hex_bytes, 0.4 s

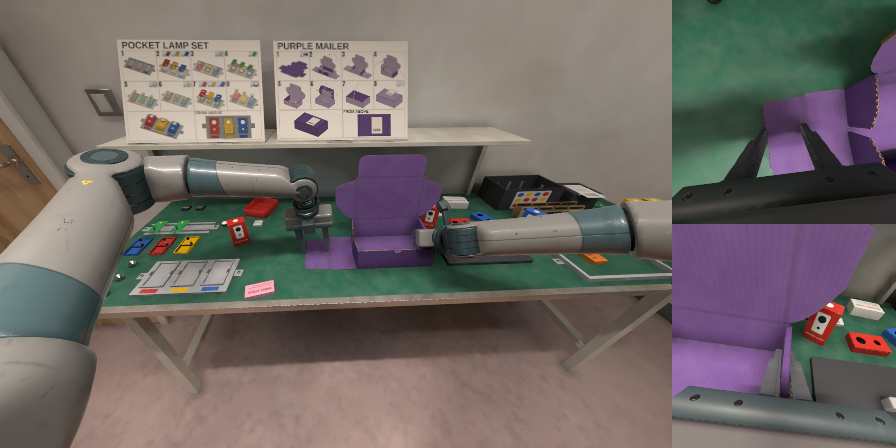R 281 468 609, -4 58 82, 100 0 5, 9. L -65 476 552, 6 97 22, 100 -8 6, 62. Base. Camera 493, 0 57 82, 100 0 0

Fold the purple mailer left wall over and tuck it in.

8017FB7FF800800800F0482C828746800800800878800802803
